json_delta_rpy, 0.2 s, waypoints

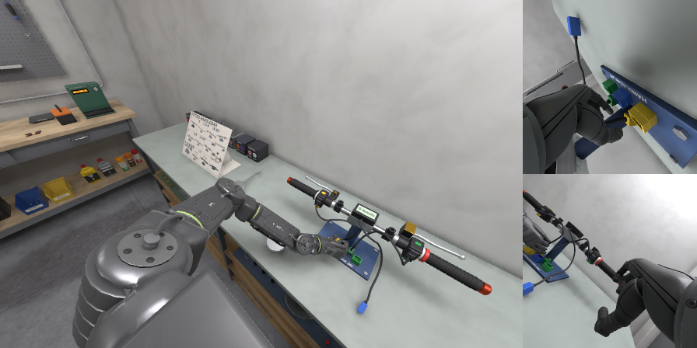R 391 -212 159, 62 17 -77, 74 19 64, 31, tips 12 9 91, 13 69 91, 5 36 62, -8 34 55, -18 32 50. L 576 77 61, 95 0 -31, 5 99 16, 16, tips 12 -19 104, 13 -60 105, 6 -37 62, -8 -34 56, -18 -33 50. Base. Head 43 40. Camera 115 58 691, 56 53 -64, 69 -73 0

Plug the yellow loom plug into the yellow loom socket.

{"right": {"position": {"x": -0.2, "y": 0.1, "z": -0.1}, "rotation": {"roll": 0.0, "pitch": -0.1, "yaw": 0.0}, "thumb": {"thumb_x": 0.1, "thumb_y": -0.1, "thumb_z": 0.0}, "index": {"index_x": 0.0, "index_y": 0.1, "index_z": 0.0}, "middle": {"middle_x": 0.0, "middle_y": 0.0, "middle_z": 0.1}, "little": {"little_x": 0.4, "little_y": 0.1, "little_z": -0.5}}, "left": {"position": {"x": 3.5, "y": -0.2, "z": -1.7}, "rotation": {"roll": 0.0, "pitch": 0.1, "yaw": 0.0}, "thumb": {"thumb_x": 0.3, "thumb_y": -0.3, "thumb_z": 0.1}, "index": {"index_x": 0.0, "index_y": -0.1, "index_z": 0.0}, "middle": {"middle_x": 0.0, "middle_y": 0.0, "middle_z": 0.1}, "ring": {"ring_x": 0.0, "ring_y": 0.0, "ring_z": -0.3}, "little": {"little_x": 0.4, "little_y": 0.0, "little_z": -0.2}}, "base": {"forward": 0.0, "left": 0.1, "turn_left": 0.0}}
